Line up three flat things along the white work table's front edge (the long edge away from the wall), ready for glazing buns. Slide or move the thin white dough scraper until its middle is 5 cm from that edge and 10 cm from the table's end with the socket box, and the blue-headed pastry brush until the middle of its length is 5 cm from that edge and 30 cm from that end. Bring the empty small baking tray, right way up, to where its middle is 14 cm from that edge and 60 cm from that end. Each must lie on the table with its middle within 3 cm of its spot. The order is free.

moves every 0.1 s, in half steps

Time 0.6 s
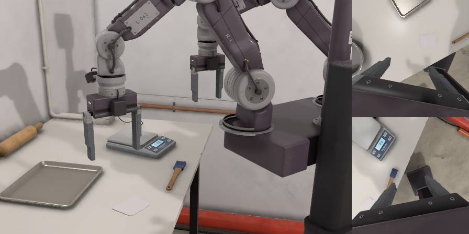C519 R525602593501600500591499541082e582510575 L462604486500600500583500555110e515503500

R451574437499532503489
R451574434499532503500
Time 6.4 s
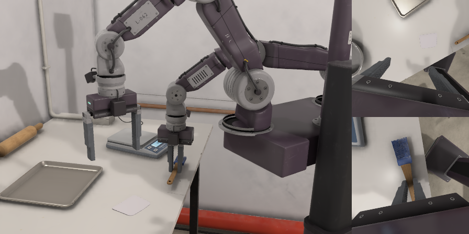C519 R500653561499600499598501480017e555552561 L462605486500600500583500555110e515502500

R503476501
hold
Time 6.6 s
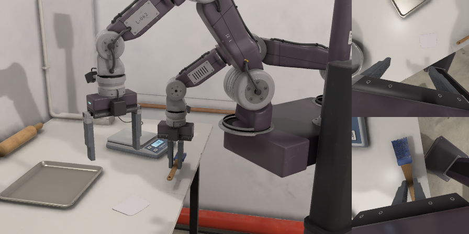C519 R500650561500600500598500480017e556550561 L463604486500600500583500555110e515502500

hold
hold
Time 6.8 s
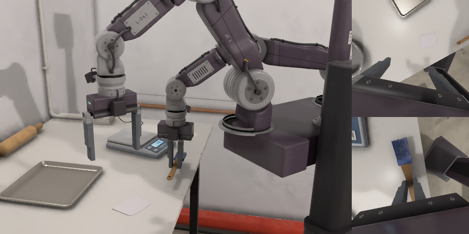C519 R500650561500600500598500480017e556550561 L462605486500600500583500555110e515502500

R514482507 L505514511500508500486
R529464514 L508532526500516500460
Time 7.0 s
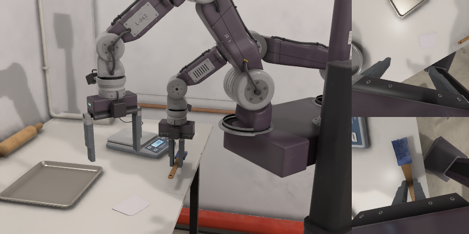C519 R501648562499600500598501480017e556548562 L463607487500600500585500552110e515503500

R552456530 L511550541500526500500
R575462544 L512562550501532502460
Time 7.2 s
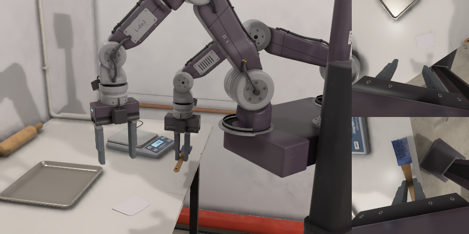C519 R507643566499600499598501480017e559540563 L464613492501600500590499543058e513503501

R590474553 L512570554501536502474
R594486555 L512572554498538501465
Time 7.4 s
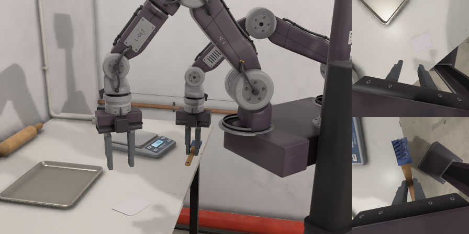C519 R516641571498600499598501480017e563531566 L465620497500600500595500531029e509505503

R595494556 L513574552494538499500
R595498556 L512574547490536499486
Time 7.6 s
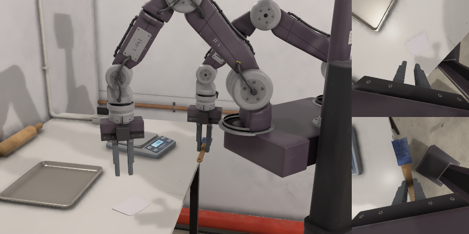C519 R526641577499600499598501480017e567525570 L466628502501600497598499518010e505508506

R597498555 L510574544487534499500
R598498557 L509574539484532501492
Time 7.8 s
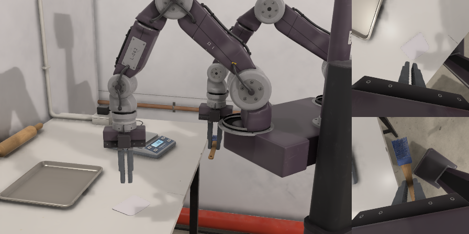C519 R533641581499600499598501480017e571521573 L466634506501600493600499509008e500512510

R598500557 L509572532482530502500
R595500556 L508570526482528502500
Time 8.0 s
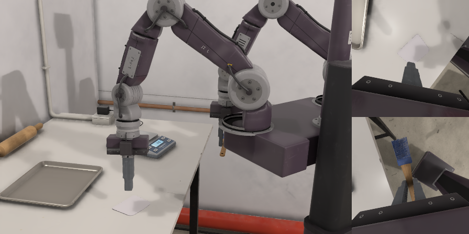C519 R545641588499600499598501480017e575518577 L467644510500599485600500495000e495517515

R597500555 L505558518487522502500
R597500555 L503542512492516503500
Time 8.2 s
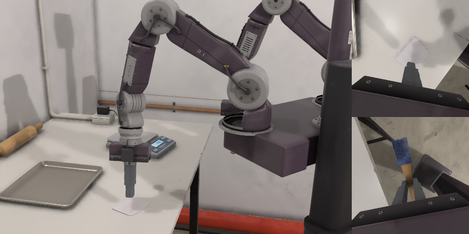C519 R555641594499600499598501480017e579515582 L468650512498598480599499488000e491523520

R597500555 L503520505
R597498555
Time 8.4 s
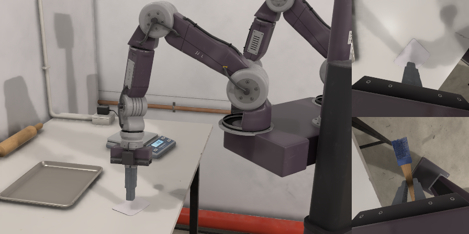C519 R565641600499600499598501480017e584514586 L468652512497598480599500486000e490525522

R598498557 L502498499
R595500556
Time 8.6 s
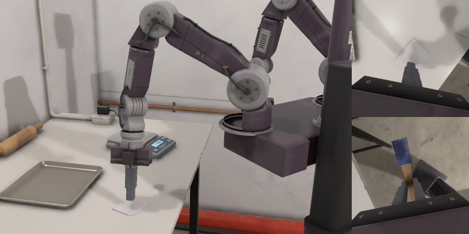C519 R574640606499600499598501480017e589512591 L468652512497598480599500486000e490525522

R592502554
R585500549
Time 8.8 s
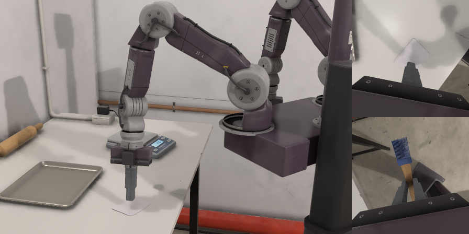C519 R583641611499600499598501480017e595512596 L468652512497598480599500486000e490525521

R568500541
R551500529
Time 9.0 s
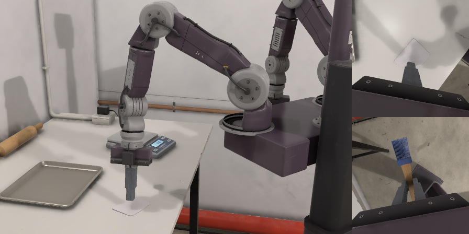C519 R590641615499600499598501480017e600511599 L468652512497598480599500486000e490525521

R527500515
hold
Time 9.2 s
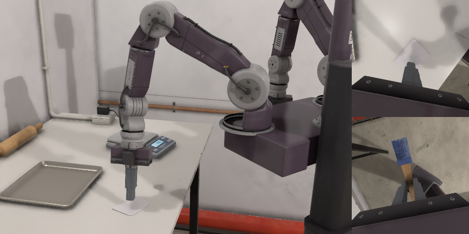C519 R592641616499600499598501480017e601511601 L468652512497598480599500486000e490525521

hold
R502498499
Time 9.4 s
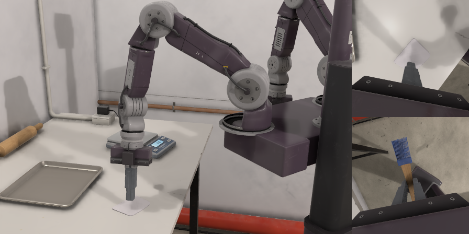C519 R592641616500600500598500480017e601512601 L468652512497598480599500486000e490525521

hold
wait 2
L503496498
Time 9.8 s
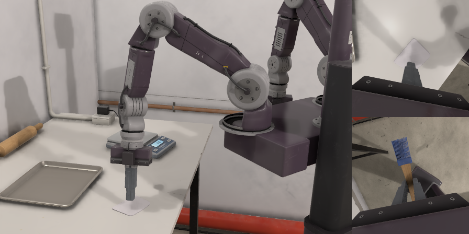C519 R592641616500600500598500480017e601511601 L468652512497598480599500486000e490525521

hold
L503496498
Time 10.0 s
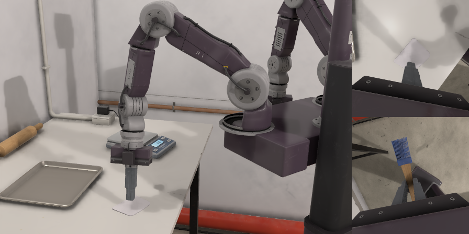C519 R592641616500600500598500480017e601511601 L468652512497598480599500486000e490525521

hold
hold
hold
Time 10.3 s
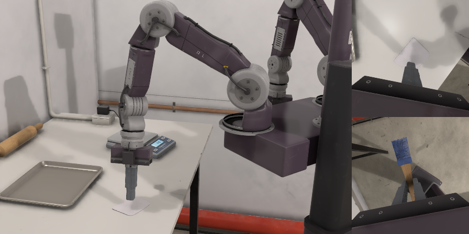C519 R592641616500600500598500480017e601511601 L468652512497598480599500486000e490525521

L502506499
L500518500
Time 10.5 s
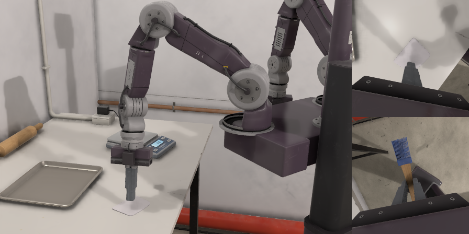C519 R592641616500600500598500480017e601511601 L468653512497598480599500486000e490525521

L500526500500502500500
L501526502
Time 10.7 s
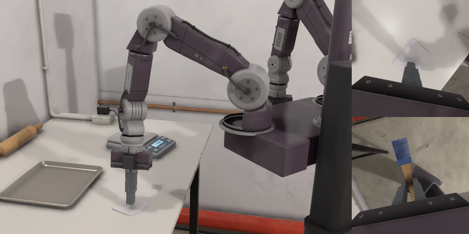C519 R592641616500600500598500480017e601511601 L468656512497598480599500485000e488528522

L501520502
L501512502
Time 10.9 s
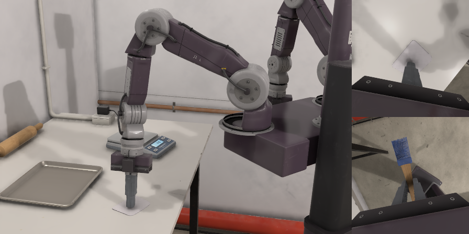C519 R592641616500600500598500480017e601511601 L468658512497598480599500485000e487530522

L502508499
L502508499
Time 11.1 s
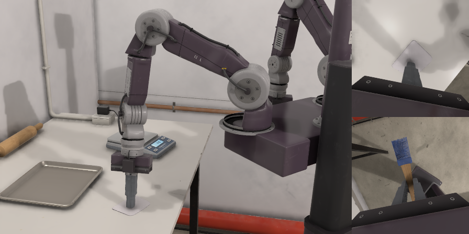C519 R592641616500600500598500480017e601511601 L468658512496598480599501485000e487530522

L502506499
hold
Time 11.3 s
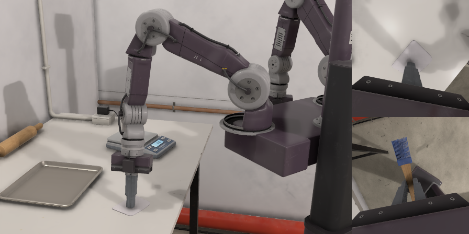C519 R592641616500600500598500480017e601511601 L468658512496598480599501485000e487530522

hold
hold
L506506508499498498500
